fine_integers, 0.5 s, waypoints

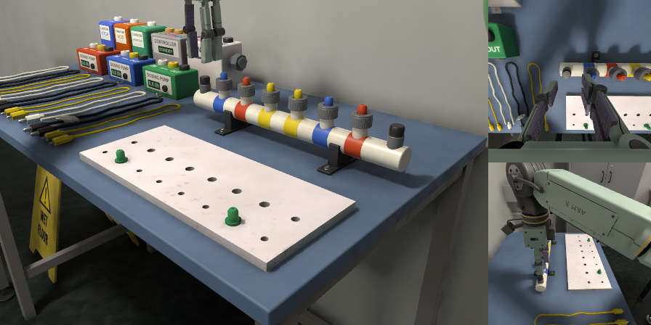R 766 60 940, 0 0 -100, 3 -100 0, 42. Base. Camera 252 -593 1099, 62 66 -43, 72 -69 -2
76590,6000,93970,31405,475,72,4168,0,0,0

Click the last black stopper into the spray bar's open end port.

73040,3165,97021,31405,454,35,5988,-14,15,2
